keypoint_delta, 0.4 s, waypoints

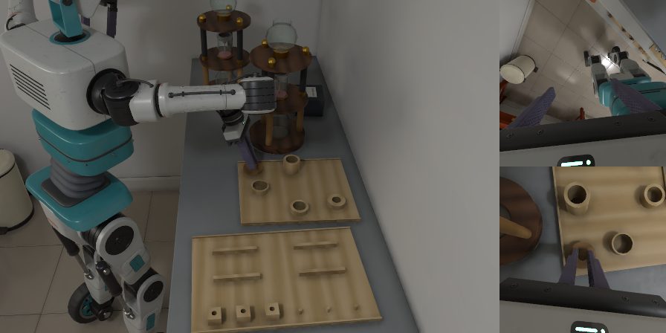R 13 943 1189, 34 94 -7, -20 0 -98, 20. L -498 640 1461, -17 97 -20, 75 0 -67, 128. Base. Camera 984, 0 63 78, 100 0 0

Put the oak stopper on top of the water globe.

R500347500499500494502501507 B500500500
